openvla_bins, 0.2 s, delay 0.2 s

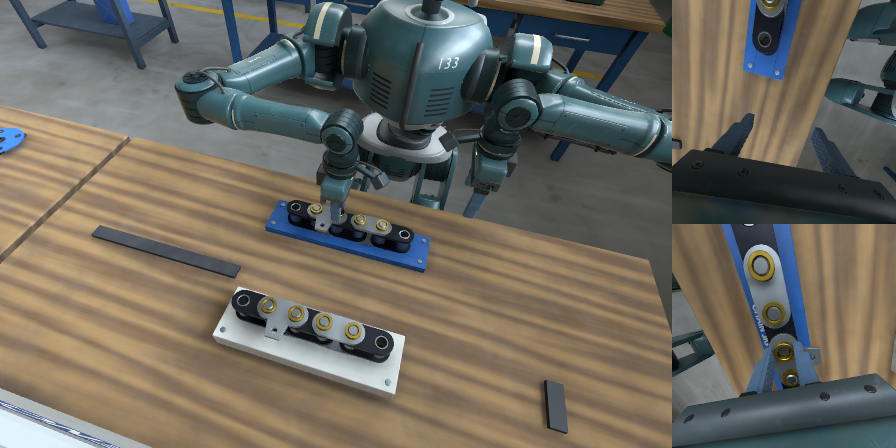R 5 -31 767, -3 62 79, -29 75 -60, 27. L 274 -57 710, -4 62 78, 26 -75 61, 80. Base. Camera 673, 4 -62 -78

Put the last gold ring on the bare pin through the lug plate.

128 128 129 128 128 128 97 128 128 128 128 128 128 186 128 128 128
